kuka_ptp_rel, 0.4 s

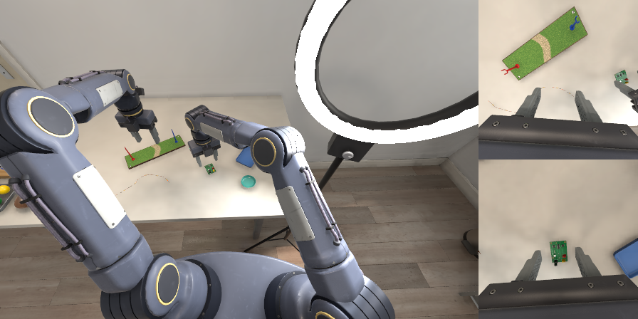R joints -36 75 10 47 -26 73 18, 515 185 46, 0 0 -100, 54 -84 0, 59. L joints 9 28 -9 76 -16 71 -13, 505 394 162, 0 0 -100, 0 -100 0, 60. Torso joints 463. Camera 48 9 670, 61 6 -79, 10 -100 0

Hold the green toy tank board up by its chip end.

R: PTP_REL {A1 0.19, A2 0.68, A3 -0.12, A4 -0.24, A5 -0.06, A6 -0.43, A7 -0.13}
R: GRIP(44.1)
